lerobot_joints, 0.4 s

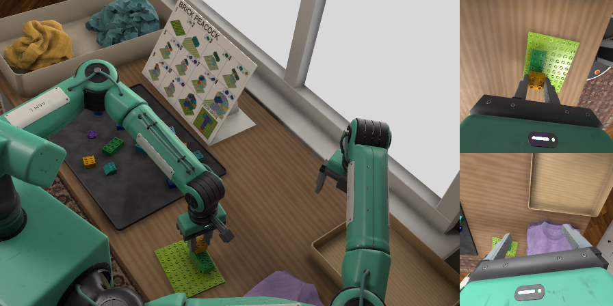R joints 104 57 -88 85 -83 105 -150, 624 -418 279, 0 0 -100, 0 -100 0, 110. L joints 96 -5 -102 96 94 -77 -16, 433 -164 82, 0 0 -100, -90 43 0, 31. Torso joints 529. Camera -204 -578 1225, 60 34 -73, 58 -81 10
{"right_j1.pos": 104.4, "right_j2.pos": 56.7, "right_j3.pos": -88.1, "right_j4.pos": 85.2, "right_j5.pos": -83.2, "right_j6.pos": 104.5, "right_j7.pos": -150.5, "right_grip.pos": 100, "left_j1.pos": 95.8, "left_j2.pos": -4.6, "left_j3.pos": -101.7, "left_j4.pos": 95.7, "left_j5.pos": 94.1, "left_j6.pos": -77.4, "left_j7.pos": -16.0, "left_grip.pos": 28, "t1.pos": 529.4}

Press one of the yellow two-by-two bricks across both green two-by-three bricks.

{"right_j1.pos": 104.4, "right_j2.pos": 56.7, "right_j3.pos": -88.1, "right_j4.pos": 85.2, "right_j5.pos": -83.1, "right_j6.pos": 104.6, "right_j7.pos": -150.4, "right_grip.pos": 100, "left_j1.pos": 95.0, "left_j2.pos": -5.9, "left_j3.pos": -102.1, "left_j4.pos": 94.4, "left_j5.pos": 93.3, "left_j6.pos": -77.0, "left_j7.pos": -16.1, "left_grip.pos": 0, "t1.pos": 529.1}
